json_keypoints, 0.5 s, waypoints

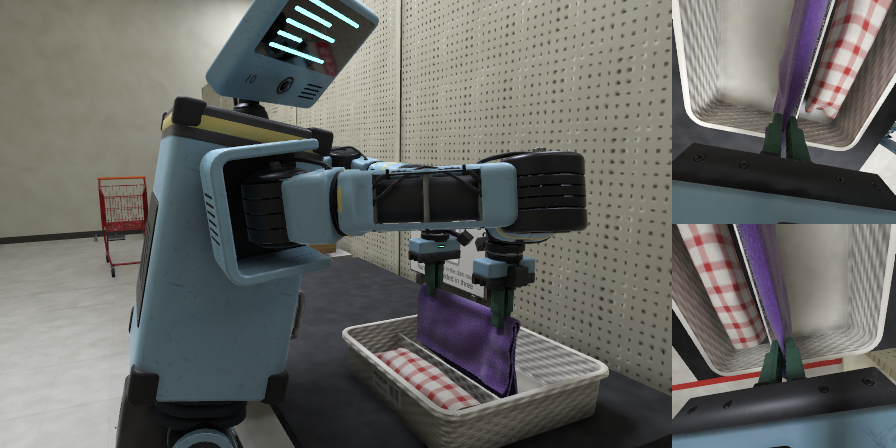R 460 -207 993, -1 0 -100, 100 3 -1, 7. L 453 7 995, -1 -1 -100, -100 -2 1, 8. Base. Camera -162 -885 1319, 38 91 -16, 92 -39 -1
{"right": {"points": [461.4, -206.7, 1112.6, 446.3, -207.0, 992.8, 473.3, -206.2, 992.5]}, "left": {"points": [454.4, 7.7, 1114.9, 439.5, 6.7, 995.0, 467.3, 7.4, 994.8]}, "base": [0.0, 0.0, 0.000]}

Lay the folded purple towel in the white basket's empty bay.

{"right": {"points": [525.4, -204.8, 1013.8, 511.7, -205.0, 893.9, 536.4, -204.2, 893.7]}, "left": {"points": [518.8, 8.9, 1016.2, 505.7, 7.8, 896.3, 530.3, 8.4, 896.2]}, "base": [0.0, 0.1, 0.000]}
